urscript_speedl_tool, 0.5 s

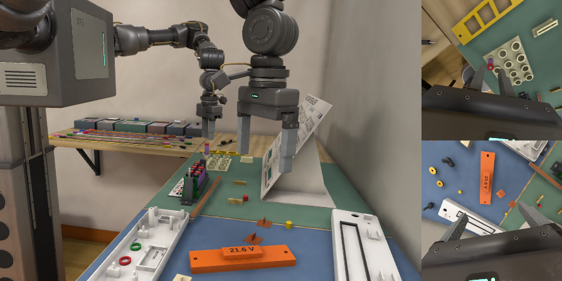R 97 144 509, 0 100 -1, -47 1 88, 110. L -3 242 1123, 0 100 0, 58 0 -82, 30. Camera 337, 1 23 97, 100 -3 0

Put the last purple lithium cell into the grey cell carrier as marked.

speedl(in_tool([0.000, 0.000, 0.000, 0.00, 0.00, 0.00]), a=5) # right
rq_move(0) # right
speedl(in_tool([0.004, -0.003, 0.010, 0.00, 0.00, 0.01]), a=5) # left
rq_move(187) # left
